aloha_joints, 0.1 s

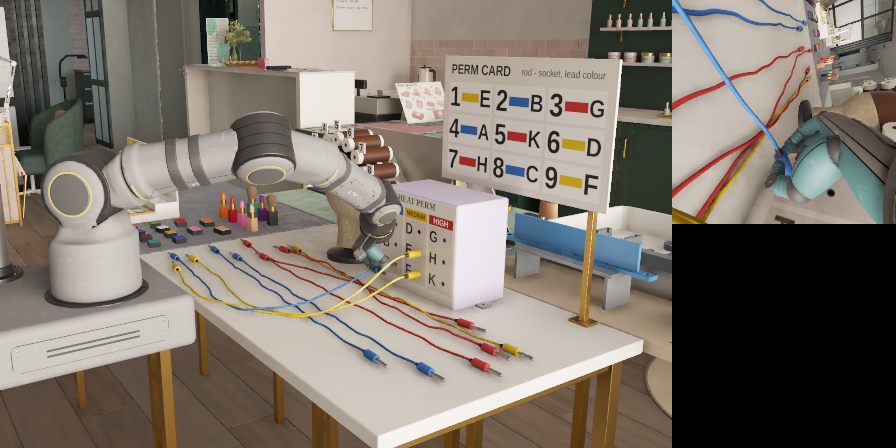R joints -138 -73 -124 77 -16 32 -110, 619 39 38, 47 -1 -88, 1 100 0, 3, tips 15 27 90, 15 49 92, 5 37 54. Torso joints 578. Base. Camera -204 -1055 486, 53 81 -25, 83 -55 0
[-2.405, -1.278, -2.160, 1.345, -0.272, 0.567, -1.925, 0.04, 0.015, 0.027, 0.090, 0.015, 0.049, 0.092, 0.005, 0.037, 0.054, 0.578, 0.000, 0.000, 0.000]

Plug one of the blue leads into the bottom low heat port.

[-2.429, -1.293, -2.160, 1.293, -0.273, 0.592, -1.925, 0.00, 0.016, 0.038, 0.085, 0.017, 0.038, 0.086, 0.005, 0.038, 0.053, 0.578, 0.000, 0.000, 0.000]
